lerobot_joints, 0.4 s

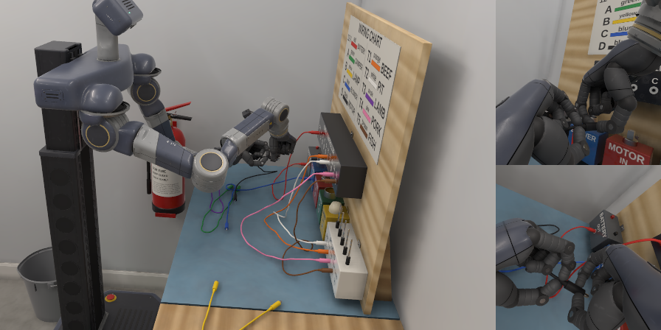R joints 7 77 -61 64 75 -76 -17, 564 64 159, -2 -3 -100, 39 92 -4, 1, tips 16 35 106, 20 57 108, 7 45 63, -10 43 56, -22 42 51. L joints 26 22 -81 100 107 80 -57, 543 79 165, 95 -8 -31, -27 -72 -64, 0, tips 18 -36 106, 19 -53 108, 6 -44 70, -10 -40 62, -21 -39 56. Torso joints 559. Base. Camera 465 -1362 786, 0 91 -41, 100 3 7
{"right_j1.pos": 7.2, "right_j2.pos": 77.1, "right_j3.pos": -60.6, "right_j4.pos": 64.5, "right_j5.pos": 74.7, "right_j6.pos": -76.2, "right_j7.pos": -17.0, "right_grip.pos": 1, "right_thumb_x.pos": 16.3, "right_thumb_y.pos": 35.1, "right_thumb_z.pos": 105.9, "right_index_x.pos": 20.1, "right_index_y.pos": 56.5, "right_index_z.pos": 108.0, "right_middle_x.pos": 6.7, "right_middle_y.pos": 44.8, "right_middle_z.pos": 62.9, "right_ring_x.pos": -9.8, "right_ring_y.pos": 42.7, "right_ring_z.pos": 56.0, "right_little_x.pos": -21.8, "right_little_y.pos": 41.7, "right_little_z.pos": 50.7, "left_j1.pos": 26.1, "left_j2.pos": 22.5, "left_j3.pos": -81.0, "left_j4.pos": 100.2, "left_j5.pos": 106.6, "left_j6.pos": 79.7, "left_j7.pos": -56.6, "left_grip.pos": 0, "left_thumb_x.pos": 17.5, "left_thumb_y.pos": -36.4, "left_thumb_z.pos": 106.0, "left_index_x.pos": 18.9, "left_index_y.pos": -52.7, "left_index_z.pos": 108.1, "left_middle_x.pos": 6.2, "left_middle_y.pos": -43.9, "left_middle_z.pos": 70.1, "left_ring_x.pos": -9.9, "left_ring_y.pos": -39.9, "left_ring_z.pos": 62.3, "left_little_x.pos": -20.9, "left_little_y.pos": -39.2, "left_little_z.pos": 56.4, "t1.pos": 559.4, "forward.pos": 0.0, "left.pos": 0.0, "turn_left.pos": 0.0}

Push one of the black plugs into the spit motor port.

{"right_j1.pos": 7.2, "right_j2.pos": 77.2, "right_j3.pos": -60.6, "right_j4.pos": 64.5, "right_j5.pos": 74.8, "right_j6.pos": -76.2, "right_j7.pos": -17.0, "right_grip.pos": 9, "right_thumb_x.pos": 16.5, "right_thumb_y.pos": 28.6, "right_thumb_z.pos": 106.3, "right_index_x.pos": 17.7, "right_index_y.pos": 63.2, "right_index_z.pos": 107.7, "right_middle_x.pos": 6.7, "right_middle_y.pos": 44.3, "right_middle_z.pos": 65.3, "right_ring_x.pos": -9.8, "right_ring_y.pos": 41.7, "right_ring_z.pos": 57.5, "right_little_x.pos": -21.1, "right_little_y.pos": 40.9, "right_little_z.pos": 51.3, "left_j1.pos": 26.0, "left_j2.pos": 22.6, "left_j3.pos": -80.9, "left_j4.pos": 100.1, "left_j5.pos": 106.7, "left_j6.pos": 79.6, "left_j7.pos": -56.5, "left_grip.pos": 0, "left_thumb_x.pos": 18.4, "left_thumb_y.pos": -46.0, "left_thumb_z.pos": 101.1, "left_index_x.pos": 20.9, "left_index_y.pos": -42.8, "left_index_z.pos": 102.2, "left_middle_x.pos": 6.2, "left_middle_y.pos": -44.1, "left_middle_z.pos": 65.2, "left_ring_x.pos": -9.9, "left_ring_y.pos": -40.5, "left_ring_z.pos": 58.4, "left_little_x.pos": -20.8, "left_little_y.pos": -39.7, "left_little_z.pos": 53.6, "t1.pos": 559.4, "forward.pos": 0.0, "left.pos": 0.0, "turn_left.pos": 0.0}
